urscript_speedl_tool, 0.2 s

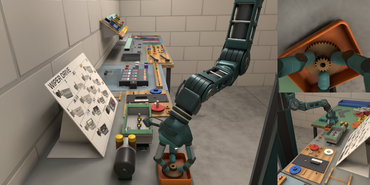R 97 451 503, 1 100 0, 88 0 47, 30, tips 0 -24 152, 19 11 152, -20 12 152. Base. Camera 1329, -1 39 92, 100 2 0

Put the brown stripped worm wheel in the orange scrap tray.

speedl(in_tool([0.000, 0.000, -0.005, 0.00, 0.00, 0.00]), a=5)
rq_move(196)
set_thumb([0.000, -0.005, 0.000])
set_index([0.000, 0.000, 0.000])
set_middle([0.000, 0.000, 0.000])
set_base([0.000, 0.000, 0.00])
